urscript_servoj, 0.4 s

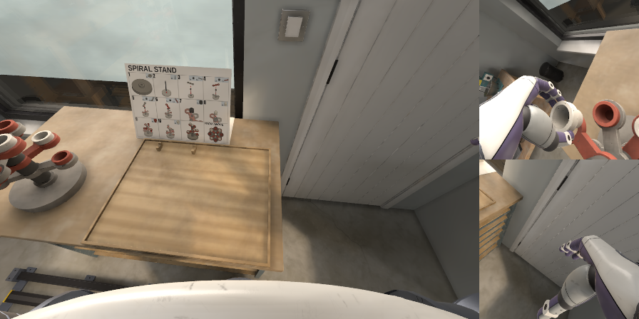R joints -49 68 97 130 96 -99 19, 304 -450 349, 0 0 -100, 100 0 0, 96, tips 15 -12 123, 21 106 124, 4 106 125, -13 107 122, -28 104 102. L joints 82 66 -46 50 38 -85 22, 528 763 309, -14 10 -98, -59 -81 1, 47, tips 15 -14 124, 23 -76 125, 6 -76 125, -10 -43 56, -22 -42 51. Torso joints 689. Base. Head 0 52. Camera 126 0 593, 62 0 -79, 0 -100 0
servoj([-0.8518, 1.1867, 1.6846, 2.2761, 1.6687, -1.7265, 0.3275]) # right
rq_move(0) # right
set_thumb([0.015, -0.012, 0.123]) # right
set_index([0.021, 0.106, 0.124]) # right
set_middle([0.004, 0.106, 0.125]) # right
set_ring([-0.013, 0.107, 0.122]) # right
set_little([-0.028, 0.104, 0.102]) # right
servoj([1.4253, 1.1599, -0.8069, 0.8671, 0.6572, -1.4840, 0.3813]) # left
rq_move(130) # left
set_thumb([0.015, -0.014, 0.124]) # left
set_index([0.023, -0.076, 0.125]) # left
set_middle([0.006, -0.076, 0.125]) # left
set_ring([-0.010, -0.043, 0.056]) # left
set_little([-0.022, -0.042, 0.051]) # left
set_torso([0.689])
set_base([0.000, 0.000, 0.0000])
set_head([0.0004, 0.9076])

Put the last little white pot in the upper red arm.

servoj([-0.8521, 1.1856, 1.6839, 2.2761, 1.6680, -1.7259, 0.3263]) # right
servoj([1.4044, 1.2325, -0.8292, 0.8969, 0.7097, -1.4610, 0.3649]) # left
rq_move(169) # left
set_thumb([0.016, -0.033, 0.121]) # left
set_index([0.022, -0.066, 0.124]) # left
set_middle([0.006, -0.067, 0.123]) # left
set_base([0.000, 0.000, -0.0001])
